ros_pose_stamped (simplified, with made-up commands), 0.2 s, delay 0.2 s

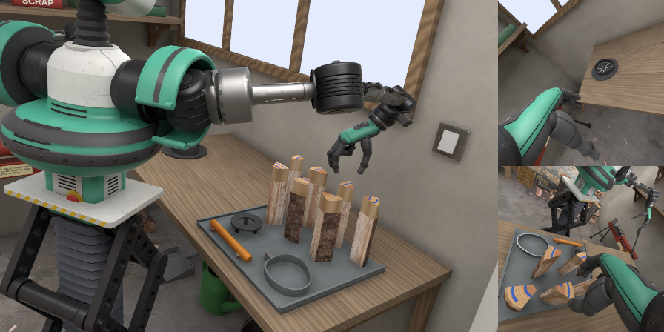R 391 -514 248, 0 -1 -100, -37 93 -1, 52, tips 15 13 124, 24 80 125, 6 80 125, -10 40 66, -21 39 60. L 412 325 294, 0 0 -100, -99 -11 0, 96, tips 15 12 123, 21 -106 124, 4 -106 125, -13 -107 122, -28 -104 102. Base. Camera -664 -595 643, 87 30 -38, 37 -92 11
right_pose: {position: {x: 0.3909, y: -0.5143, z: 0.2478}, orientation: {x: 0.190, y: -0.982, z: 0.007, w: 0.002}}
right_gripper: {position: 0.0518}
right_thumb: {thumb_x: 0.0150, thumb_y: 0.0134, thumb_z: 0.1245}
right_index: {index_x: 0.0237, index_y: 0.0801, index_z: 0.1254}
right_middle: {middle_x: 0.0059, middle_y: 0.0802, middle_z: 0.1254}
right_ring: {ring_x: -0.0098, ring_y: 0.0397, ring_z: 0.0661}
right_little: {little_x: -0.0215, little_y: 0.0386, little_z: 0.0596}
left_pose: {position: {x: 0.4124, y: 0.3245, z: 0.2943}, orientation: {x: 0.744, y: -0.668, z: 0.001, w: 0.001}}
left_gripper: {position: 0.0960}
left_thumb: {thumb_x: 0.0151, thumb_y: 0.0120, thumb_z: 0.1231}
left_index: {index_x: 0.0211, index_y: -0.1057, index_z: 0.1242}
left_middle: {middle_x: 0.0040, middle_y: -0.1062, middle_z: 0.1253}
left_ring: {ring_x: -0.0125, ring_y: -0.1069, ring_z: 0.1216}
left_little: {little_x: -0.0281, little_y: -0.1044, little_z: 0.1022}
base: {forward: 0.0000, left: 0.0000, turn_left: 0.000}

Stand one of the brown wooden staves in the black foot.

right_pose: {position: {x: 0.3898, y: -0.5161, z: 0.2436}, orientation: {x: 0.190, y: -0.982, z: 0.007, w: 0.002}}
right_gripper: {position: 0.0524}
right_thumb: {thumb_x: 0.0154, thumb_y: 0.0135, thumb_z: 0.1245}
right_index: {index_x: 0.0237, index_y: 0.0807, index_z: 0.1254}
right_middle: {middle_x: 0.0060, middle_y: 0.0803, middle_z: 0.1253}
right_ring: {ring_x: -0.0098, ring_y: 0.0407, ring_z: 0.0661}
right_little: {little_x: -0.0214, little_y: 0.0384, little_z: 0.0597}
left_pose: {position: {x: 0.4123, y: 0.3246, z: 0.2943}, orientation: {x: 0.744, y: -0.668, z: 0.000, w: 0.001}}
base: {forward: 0.0000, left: 0.0001, turn_left: 0.000}
